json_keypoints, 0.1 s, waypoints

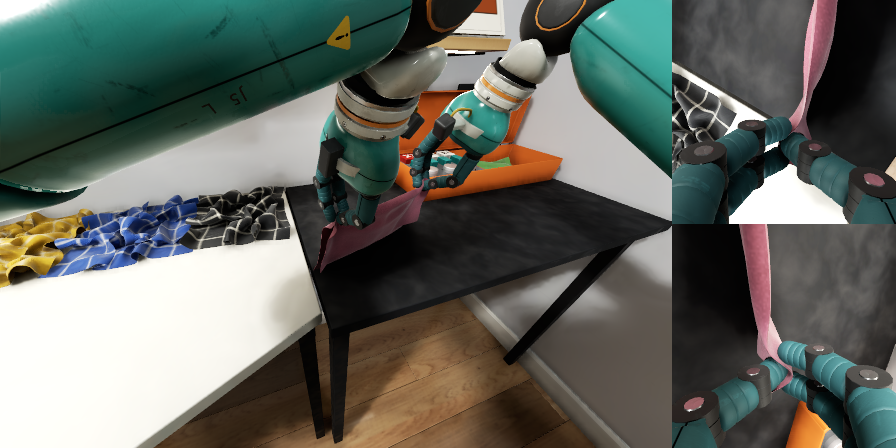R 511 -272 130, 40 16 -90, 84 33 43, 0, tips 0 -6 146, 12 4 147, -12 5 147. L 445 -95 132, 46 3 -89, -82 -37 -44, 0, tips 0 7 146, 12 -3 148, -12 -3 147. Base. Head -15 35. Camera 192 -22 296, 79 -21 -57, -26 -97 0
{"right": {"points": [462.7, -291.7, 238.2, 502.6, -275.7, 125.7, 519.4, -269.1, 134.4], "thumb": [0.0, -6.2, 146.1], "index": [11.5, 4.1, 147.0], "middle": [-11.5, 4.5, 146.9]}, "left": {"points": [389.8, -98.4, 238.6, 436.9, -98.5, 127.8, 453.3, -91.1, 136.6], "thumb": [0.0, 6.7, 146.5], "index": [11.5, -3.2, 147.9], "middle": [-11.5, -3.1, 147.3]}, "base": [0.0, 0.0, 0.000], "head": [-0.260, 0.612]}

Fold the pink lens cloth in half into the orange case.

{"right": {"points": [463.7, -292.7, 237.4, 503.5, -276.5, 124.9, 520.3, -269.9, 133.6], "thumb": [0.0, 12.0, 135.9], "index": [11.5, -10.1, 139.9], "middle": [-11.5, -9.1, 140.0]}, "left": {"points": [392.5, -99.4, 239.0, 437.8, -99.2, 127.4, 454.3, -91.9, 135.9], "thumb": [0.0, -12.4, 136.4], "index": [11.5, 12.1, 139.5], "middle": [-11.5, 11.2, 140.3]}, "base": [5.7, -9.8, -0.009], "head": [-0.253, 0.608]}
